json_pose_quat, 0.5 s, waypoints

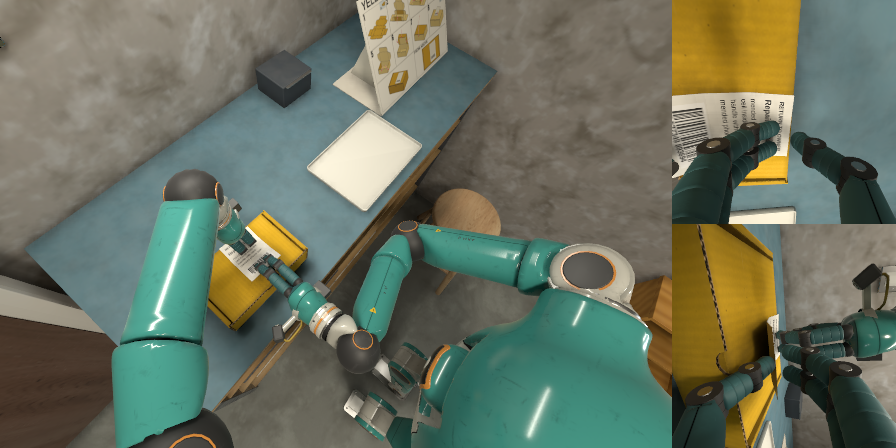R 525 52 954, 97 -6 -23, 23 -1 97, 6, tips 0 -18 145, 12 6 147, -12 6 147. L 624 40 937, 8 -15 -99, 100 -5 9, 11, tips 0 15 146, 12 -12 146, -12 -14 147. Base. Camera 355 146 1552, 19 -39 -90, -78 -62 11
{"right": {"position": [0.525, 0.052, 0.954], "rotation": [0.451, 0.572, 0.539, 0.423], "gripper": 0.006, "thumb": [0.000, -0.018, 0.145], "index": [0.012, 0.006, 0.147], "middle": [-0.012, 0.006, 0.147]}, "left": {"position": [0.624, 0.040, 0.937], "rotation": [0.081, 0.723, 0.686, -0.023], "gripper": 0.011, "thumb": [0.000, 0.015, 0.146], "index": [0.012, -0.012, 0.146], "middle": [-0.012, -0.014, 0.147]}, "base": [0.000, 0.000, 0.000]}

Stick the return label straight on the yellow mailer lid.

{"right": {"position": [0.526, 0.051, 0.953], "rotation": [0.453, 0.571, 0.538, 0.423], "gripper": 0.000, "thumb": [0.000, -0.004, 0.141], "index": [0.012, -0.003, 0.142], "middle": [-0.012, -0.003, 0.142]}, "left": {"position": [0.624, 0.040, 0.934], "rotation": [0.081, 0.723, 0.686, -0.025], "gripper": 0.016, "index": [0.012, -0.022, 0.148]}}
